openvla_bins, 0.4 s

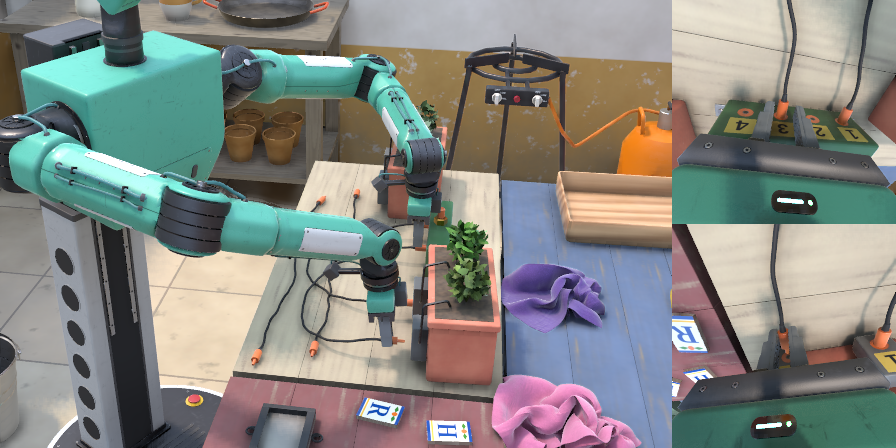R 96 212 1680, 12 87 48, 9 -50 86, 13. L 181 28 1966, 1 81 58, 14 -58 80, 26. Base. Camera 1066, 1 -87 -50

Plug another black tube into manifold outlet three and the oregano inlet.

128 128 128 128 128 128 0 132 89 87 121 125 132 1 128 128 128
